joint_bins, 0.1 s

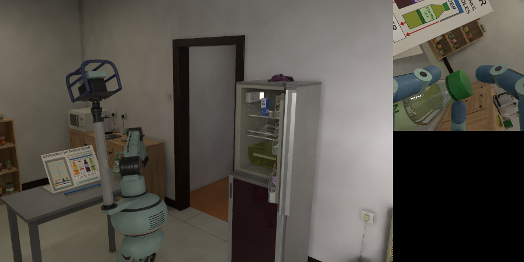R joints 45 62 79 -65 -74 93, 624 -356 969, 96 27 -7, 26 -82 51, 44, tips 0 -30 146, 26 15 147, -27 16 146. Torso joints 290. Base. Camera -1555 1153 1761, 64 -74 -21, -75 -66 0

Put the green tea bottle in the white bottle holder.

128 128 128 128 128 128 64 128 129 128 126 127 128 129 127 128 128 128 128 128
